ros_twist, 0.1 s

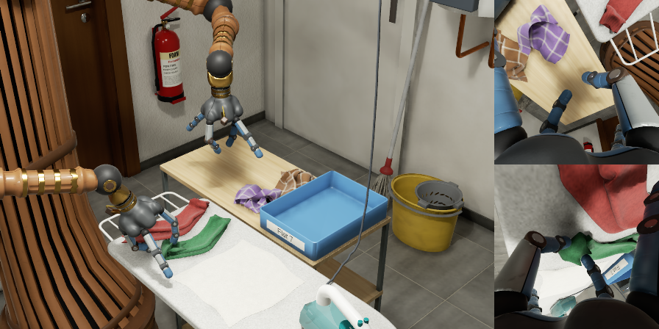R 600 -168 912, 32 35 -88, 64 60 47, 34, tips 0 -27 178, 140 0 163, 0 27 179, -146 0 158. L 568 216 1038, 0 0 -100, -15 -99 0, 34, tips 0 27 179, 146 0 157, 0 -27 179, -146 0 158. Base. Camera 1616 -1398 2124, -44 74 -52, 87 50 -2

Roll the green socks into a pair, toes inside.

right_twist: {linear: {x: 0.012, y: 0.011, z: 0.029}, angular: {x: 0.07, y: -0.11, z: 0.00}}
right_gripper: {position: 0.035}
right_thumb: {thumb_x: 0.000, thumb_y: 0.000, thumb_z: 0.000}
right_index: {index_x: 0.000, index_y: 0.000, index_z: 0.000}
right_middle: {middle_x: 0.000, middle_y: 0.000, middle_z: 0.000}
right_ring: {ring_x: 0.000, ring_y: 0.000, ring_z: 0.000}
left_twist: {linear: {x: 0.000, y: 0.000, z: 0.000}, angular: {x: 0.00, y: 0.00, z: 0.00}}
left_gripper: {position: 0.034}
left_thumb: {thumb_x: 0.000, thumb_y: 0.000, thumb_z: 0.000}
left_index: {index_x: 0.000, index_y: 0.000, index_z: 0.000}
left_middle: {middle_x: 0.000, middle_y: 0.000, middle_z: 0.000}
left_ring: {ring_x: 0.000, ring_y: 0.000, ring_z: 0.000}
cmd_vel: {linear: {x: 0.000, y: 0.000}, angular: {z: 0.00}}
